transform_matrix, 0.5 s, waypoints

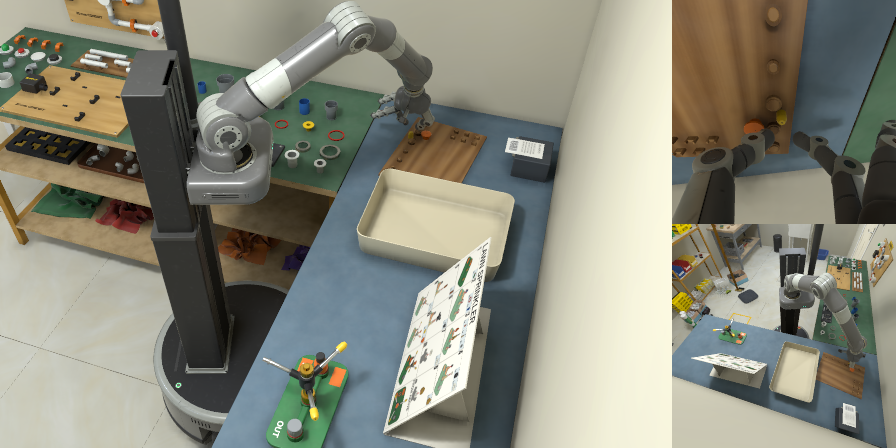R 593 431 72, 7 32 -94, -89 45 9, 24, tips 0 -25 176, 30 123 158, 0 22 178, -30 125 157. Base. Camera 337 -1371 1413, 0 70 -71, 100 -1 0
matrix: -0.453 -0.889 0.072 0.593 -0.832 0.450 0.325 0.431 -0.321 0.087 -0.943 0.072; gripper: 0.024; thumb: 0.000 -0.025 0.176; index: 0.030 0.123 0.158; middle: 0.000 0.022 0.178; ring: -0.030 0.125 0.157
base: 0.000 0.000 0.000

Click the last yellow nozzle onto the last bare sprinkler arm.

matrix: -0.443 -0.893 0.075 0.593 -0.837 0.442 0.324 0.429 -0.322 0.081 -0.943 0.061; index: 0.030 0.125 0.157; middle: 0.000 0.023 0.178; ring: -0.030 0.124 0.157
